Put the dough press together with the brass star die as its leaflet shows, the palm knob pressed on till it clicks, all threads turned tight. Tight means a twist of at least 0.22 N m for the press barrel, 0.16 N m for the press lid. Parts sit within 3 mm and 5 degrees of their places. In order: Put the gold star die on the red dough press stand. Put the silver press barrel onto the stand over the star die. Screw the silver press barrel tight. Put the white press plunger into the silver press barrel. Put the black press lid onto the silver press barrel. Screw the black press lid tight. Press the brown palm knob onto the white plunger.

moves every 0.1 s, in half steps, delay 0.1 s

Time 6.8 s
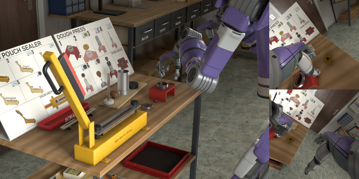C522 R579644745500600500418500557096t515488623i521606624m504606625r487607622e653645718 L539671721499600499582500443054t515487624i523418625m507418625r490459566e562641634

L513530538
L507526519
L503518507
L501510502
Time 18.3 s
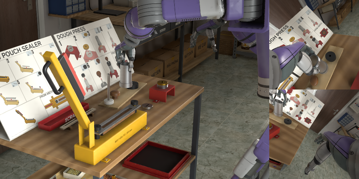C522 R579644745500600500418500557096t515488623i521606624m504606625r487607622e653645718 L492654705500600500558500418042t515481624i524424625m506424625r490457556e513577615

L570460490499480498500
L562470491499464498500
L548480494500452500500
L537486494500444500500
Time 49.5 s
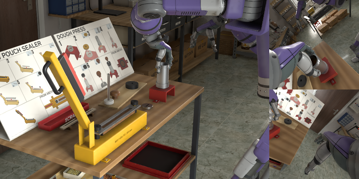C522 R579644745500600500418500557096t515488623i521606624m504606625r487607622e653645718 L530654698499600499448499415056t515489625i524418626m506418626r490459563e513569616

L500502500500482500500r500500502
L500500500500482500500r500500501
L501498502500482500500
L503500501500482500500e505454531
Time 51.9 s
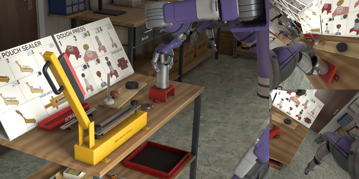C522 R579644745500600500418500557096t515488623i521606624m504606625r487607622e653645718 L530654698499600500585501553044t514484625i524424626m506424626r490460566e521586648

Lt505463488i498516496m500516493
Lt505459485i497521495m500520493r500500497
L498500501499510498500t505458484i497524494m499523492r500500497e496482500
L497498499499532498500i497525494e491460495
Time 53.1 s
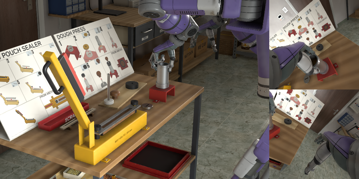C522 R579644745500600500418500557096t515488623i521606624m504606625r487607622e653645718 L530654698500600499586499449041t515481625i525425625m506426625r490459557e514572629

L500500500500594500500t504459484i497521494m500520493r500499499e498490424
L498498501502578499500e502494446
L498500501502562499500e500492467
L500500500500546500500t504457484i497522494m500521493e500494487
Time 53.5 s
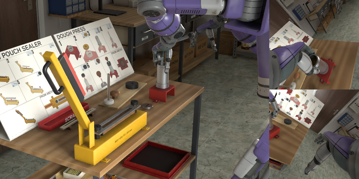C522 R579644745500600500418500557096t515488623i521606624m504606625r487607622e653645718 L530654698500600499535499406041t515481624i524425625m506425625r490457556e513568615

L500498500500536500500e501492493
L500498500499532498500e502488499
L500500500499532498500
L503500501500534500500e500470520
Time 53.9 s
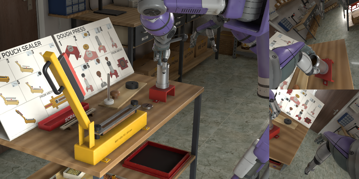C522 R579644745500600500418500557096t515488623i521606624m504606625r487607622e653645718 L530654698500600499505499400041t515481624i524425625m506425625r490457556e513566613

L503500501500532500500e502466523
L502498499500528500500t504458485m499520493e504462529
L500498500500528500500e504468529
L498500501500528500500
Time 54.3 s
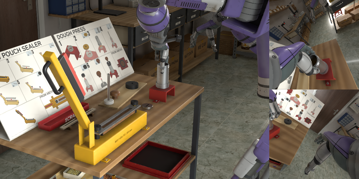C522 R579644745500600500418500557096t515488623i521606624m504606625r487607622e653645718 L530654698500600500482500402041t515481624i524425625m506425625r490457556e514559618

L499500503500530500500
L500498500500532500500
L500498500500534500500
L500500500500534500500
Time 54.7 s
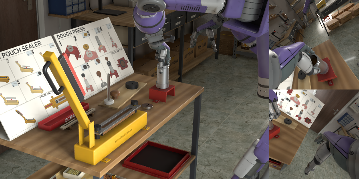C522 R579644745500600500418500557096t515488623i521606624m504606625r487607622e653645718 L530654698500600499461500408041t517481624i524425625m505426625r490457556e513565616

L502498499502534499500t499459484
L502498499502534499500
L502498499500532500500e501516513
L502498499500526500500t496457483i498523494m502519493
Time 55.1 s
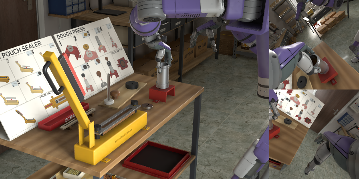C522 R579644745500600500418500557096t515488623i521606624m504606625r487607622e653645718 L530654698500600500440500420040t520481624i523425625m504427625r490457556e513573615

L500500500500500500500
Lt493457483
hold
Lt493457483
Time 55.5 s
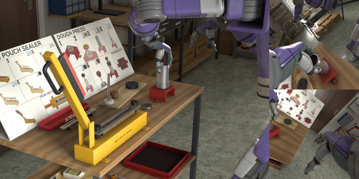C522 R579644745500600500418500557096t515488623i521606624m504606625r487607622e653645718 L530654698500600500436500423040t521481624i523424625m505427625r490457556e513574616

hold
Lt494459485i498522495
L502498499t495479495i499511498m501509497
Lt500501500i500501500m500501500
L502494499i500499500m500499500
L502488499t500501500i500499500m500499500
L500476500t500501500i500498500m500498500
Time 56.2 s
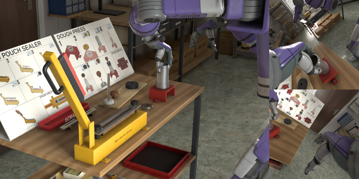C522 R579644745500600500418500557096t515488623i521606624m504606625r487607622e653645718 L530653698500600500436500423045t521484625i523423625m504425626r490457556e513574616

L499464498t500502500i500497500m500497500
L486454493500498500500t497509500i500491500m501491500r500502504
L466448487500492500500t496503500i500496500m501495500r500501505
L443454478502484499500t496504500i500495500m501495500r500501505e504480461
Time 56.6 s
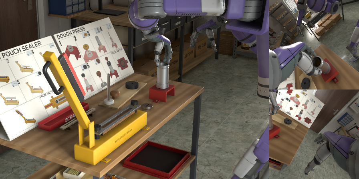C522 R579644745500600500418500557096t515488623i521606624m504606625r487607622e653645718 L528645697500600500437500423057t519489625i523416626m505418626r490458558e513570613

L423466467503474497500t496498500i501500500m501501500r500501507e506486451
L415480464505466496500t498494500i500505500m501505500e508494450
L415490464505460497500i500505500
L418496465504458500500t500491500i500509500m500510500
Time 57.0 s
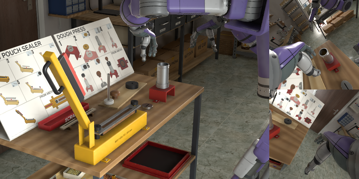C522 R579644745500600500418500557096t515488623i521606624m504606625r487607622e653645718 L512638691502600503455504411052t515486625i524418626m506420626r490460566e514567603

L419500467504458498500t500490500i500512500m500506500
L419504467506458499500t500490500i500512500m500506500
L415508464506458499500t500497500i500506500m500506500e507506472
L421512466504464500500m500502500e505504482
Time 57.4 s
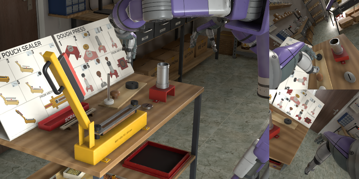C522 R579644745500600500418500557096t515488623i521606624m504606625r487607622e653645718 L494639684501600508485508401030t515475625i524431626m506428626r490460566e517569595

L424514469504470500500t500489497i499506498m500506497r500500499e504508489
L435518473503478501500t500497500i500502500m500502500r500501500
L445522477501486502500t500492498i500505499m500505499r500500499
L464524484501492502500t501485495i499508498m500509497r500500497
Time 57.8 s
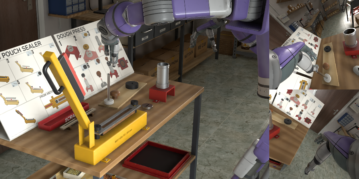C522 R579644745500600500418500557096t515488623i521606624m504606625r487607622e653645718 L478642677500599510505510401021t515470624i523435625m506433625r490460566e517571592

L481522491t500503500i500498500m500499500r500500501
L492516497t499509502
L496510502r500500502
hold
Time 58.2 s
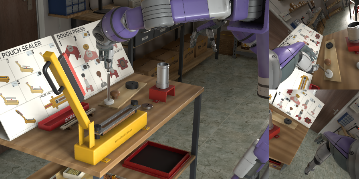C522 R579644745500600500418500557096t515488623i521606624m504606625r487607622e653645718 L474646675499599511507511401022t515471624i523434625m506434625r490460566e517574593

hold
L502502499
L503512497500498500500
L503522497
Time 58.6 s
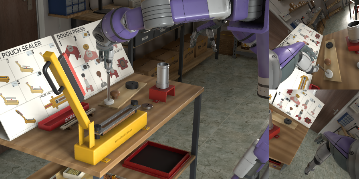C522 R579644745500600500418500557096t515488623i521606624m504606625r487607622e653645718 L474647676499599511507511401025t514473624i524433625m506433625r490460566e517575594

L501528497500498500500
L500532500t501497500i500501500m500502500
L500530500t501495500i500504500m500504500
L500524500m500504500
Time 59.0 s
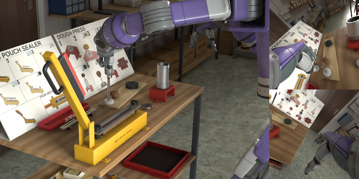C522 R579644745500600500418500557096t515488623i521606624m504606625r487607622e653645718 L474654675499599511509511401023t515472624i524434625m506434625r490460566e517578594

L500516500t500496500i500504500m500504500
L500512500t500497500i500504500m500504500
L500506500t500497500i500504500m500504500
Lt500497500i500504500m500504500
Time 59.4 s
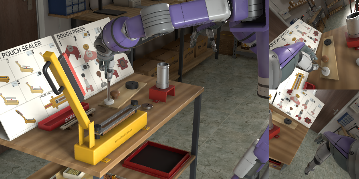C522 R579644745500600500418500557096t515488623i521606624m504606625r487607622e653645718 L474657675499599511509511401012t515467624i524439625m506440625r490460566e517580595

Lt500497500i500504500m500504500
Lt500496500i500504500m500504500
Li500504500m500505500
Lt499500500i500504500m501500500
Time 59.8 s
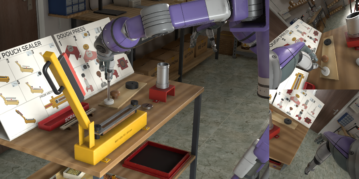C522 R579644745500600500418500557096t515488623i521606624m504606625r487607622e653645718 L474657675499599511509511401004t516463624i524444625m506444625r490460566e517580595

Lt499501500i500505500m500499500
L500498500t500495499i500501500m500503499
L500492500t501489497i499502499m499506498r500500497
L500484500t501487496i499502498m499507497e499484498
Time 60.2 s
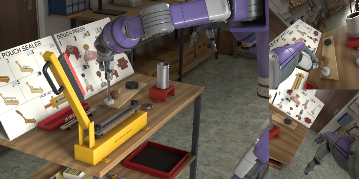C522 R579644745500600500418500557096t515488623i521606624m504606625r487607622e653645718 L474657675499599511509511401002t515463624i524447626m507444626r490460566e517580595

L503474501i499505498m499508497r500500497
L511460506r500500497
L524450509t500489496m500507497r500500497
L538442516t500487496i498505498r500500497
